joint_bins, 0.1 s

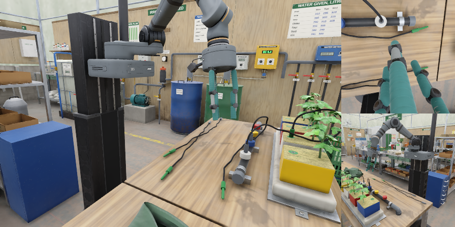R joints -40 67 46 93 -14 32 -72, 598 -134 176, 18 -15 -97, 64 -74 23, 52. Torso joints 865. Base. Camera 724 -691 320, -46 85 -25, 87 49 2

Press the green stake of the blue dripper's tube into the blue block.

122 132 134 124 103 126 145 104 128 128 128 128
